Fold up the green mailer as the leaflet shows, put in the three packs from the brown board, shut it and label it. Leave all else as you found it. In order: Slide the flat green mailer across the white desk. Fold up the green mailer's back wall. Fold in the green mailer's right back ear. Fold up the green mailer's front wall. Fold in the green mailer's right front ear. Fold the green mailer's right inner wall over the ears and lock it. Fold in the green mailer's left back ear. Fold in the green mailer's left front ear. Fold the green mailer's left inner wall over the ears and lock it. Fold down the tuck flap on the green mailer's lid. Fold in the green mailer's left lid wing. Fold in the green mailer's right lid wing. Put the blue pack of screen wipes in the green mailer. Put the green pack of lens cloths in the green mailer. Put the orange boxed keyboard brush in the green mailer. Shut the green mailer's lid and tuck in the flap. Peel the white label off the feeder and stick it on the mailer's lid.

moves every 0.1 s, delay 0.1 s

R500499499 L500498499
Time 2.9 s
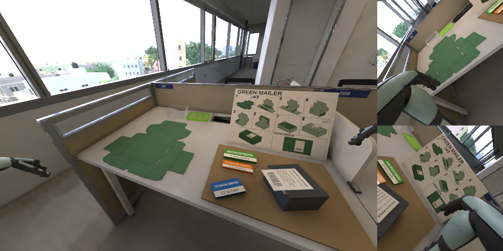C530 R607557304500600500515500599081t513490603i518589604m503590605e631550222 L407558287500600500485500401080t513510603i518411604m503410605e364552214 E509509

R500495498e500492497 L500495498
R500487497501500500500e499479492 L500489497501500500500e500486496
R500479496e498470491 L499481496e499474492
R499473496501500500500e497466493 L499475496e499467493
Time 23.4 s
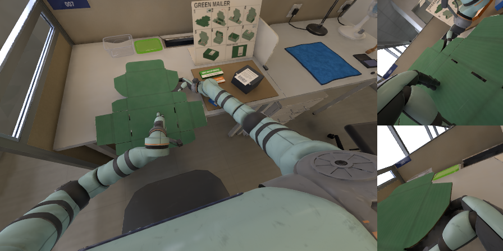C563 R482630373409534475477511597081t513490603i518589604m504590606e565596301 L476633316493596528517529406080t513511603i518411604m504410605e420610242 E484553

R483499494499500501500 L499498502491500498500
R491498496500500501500 L499498502489500497500
Rt501499500 L499499501488500497500
L499501501488500497500
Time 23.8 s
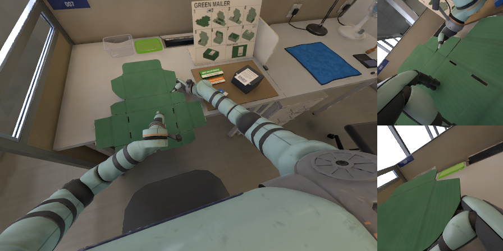C563 R478630372409532474477511597081t511491604i518589604m504590606e562597301 L476633316496599516518516403080t513510603i518411604m503410605e422610243 E484553

Rt503498499 L499503502488500497500
Rt504497499 L499505502488500497500e506497509
L499506501488501498500
Rt507497500 Lm501501502
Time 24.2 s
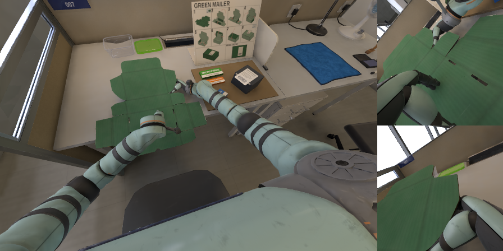C563 R478631372409532475477511597081t508490603i518589604m504590606e562597301 L476633317500600499518499402080t513510603i518411604m503409604e426610247 E484553

Rt508497500 L500506499496500499500
R500498500t509497500 L500506499m501502503
Rt509497500
Rt509497499 Lm501503503
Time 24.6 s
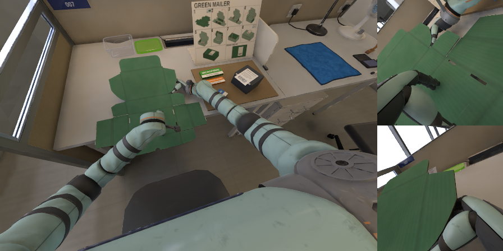C563 R478631372409532475477511597081t510490603i518589604m504590606e562597301 L476633317500600498519498402080t513510603i518411604m503409604e427610247 E484553

Lm502503502
Rt508497499 Lm502503502
hold
hold
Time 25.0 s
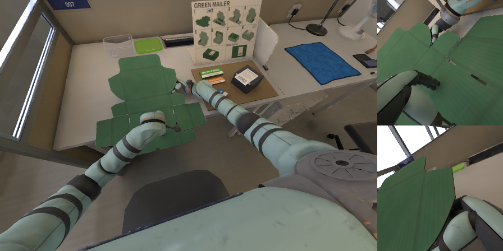C563 R478631372409532475477511597081t514490603i518589604m504590606e562597301 L476633317500600498519498402080t513510603i518411604m503410605e427610247 E484553

Rt507497499
Lm502503502
hold
hold
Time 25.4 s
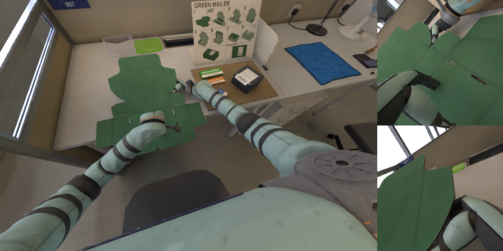C563 R478631372409532475477511597081t514489603i518589604m504590606e562597301 L476633317500600498519498402080t513510603i518411604m503410605e427610247 E484553

hold
hold
hold
Rt506497499 Lm503504502
hold
hold
Rt505498499
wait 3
Rt505498499
Rt503498499
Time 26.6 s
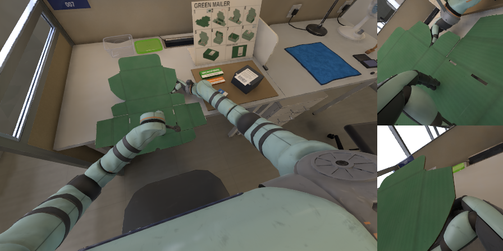C563 R478631372409533475477511597081t514489603i518589604m504590606e562597301 L476633317500600498519498402080t513510603i518411604m504410605e427610247 E484553

hold
Rt502498499
Rt502498499
Rt502498499
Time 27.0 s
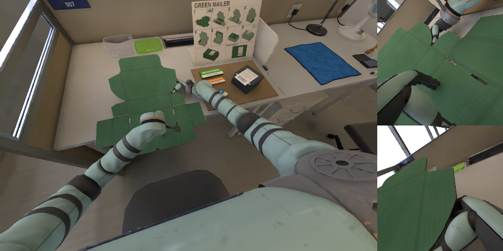C563 R478631372409533475477511597081t513490603i518589604m504590606e562597301 L476633317500600498519498402080t513510603i518411604m504410605e427610247 E484553

Rt504498499
Rt502498499 Lm502505501
Rt503498499
Rt501498499
